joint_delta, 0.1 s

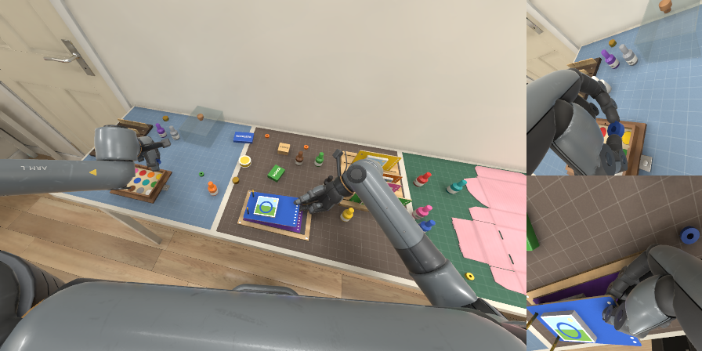R joints 3 34 -21 114 72 -89 109, 416 -89 57, -27 94 -23, 6 -22 -97, 0, tips 17 40 123, 24 56 124, 6 55 125, -14 43 56. L joints 83 100 -121 130 28 -51 108, 490 376 131, -1 0 -100, -87 -50 1, 5, tips 17 -30 107, 25 -59 109, 6 -45 65, -13 -42 58. Torso joints 698. Base. Head 4 56. Camera 121 5 641, 56 4 -83, 7 -100 0

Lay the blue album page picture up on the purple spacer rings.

R500500501500501500500501t500499500i500502500m500502500r500500500 L500500500500500500500495t501497499i500503498m500500500r500500500 B500500500
